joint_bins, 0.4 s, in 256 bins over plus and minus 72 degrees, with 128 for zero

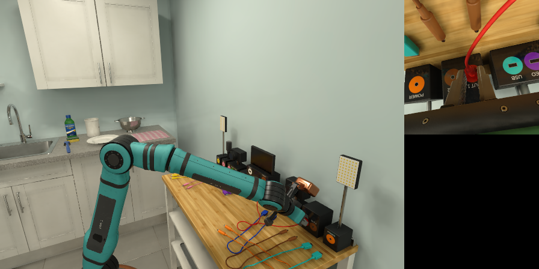R joints 46 14 96 41 37 -59, 712 -559 909, 70 -17 -70, 24 97 0, 19. Camera -49 -911 1482, 60 76 -27, 78 -62 -3

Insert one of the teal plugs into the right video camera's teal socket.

129 126 128 126 130 130 45
